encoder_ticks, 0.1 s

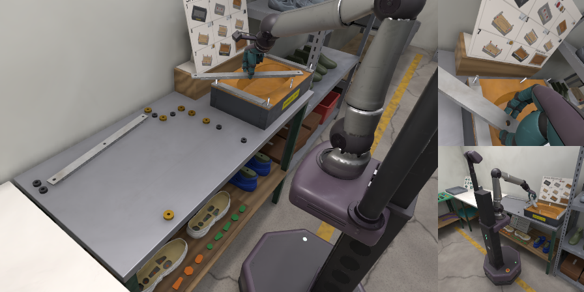R joints 23 4 10 111 -33 36 52, 490 -143 1011, 1 0 -100, 73 -68 1, 24, tips 15 25 124, 24 65 125, 7 65 125, -10 43 56, -22 42 51. Torso joints 601. Base. Camera 0 777 1509, 42 -65 -64, -81 -59 7
2304,2096,2164,3307,1676,2461,2643,24,15,25,124,24,65,125,7,65,125,-10,43,56,-22,42,51,601,0,0,2048

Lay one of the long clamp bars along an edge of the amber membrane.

2413,2069,2122,3323,1940,2375,2213,10,17,49,116,22,54,122,6,54,120,-11,43,56,-21,41,52,601,0,0,2048
